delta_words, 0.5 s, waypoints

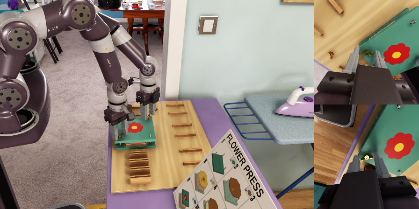R -120 663 818, 1 100 1, 68 -1 73, 38. L -15 660 952, 1 100 0, -65 1 -76, 38. Base. Camera 739, 2 54 84, 100 -4 0

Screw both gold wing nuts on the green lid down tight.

R up 1 ccw 43 close 38 L down 1 ccw 43 close 38 B500500500
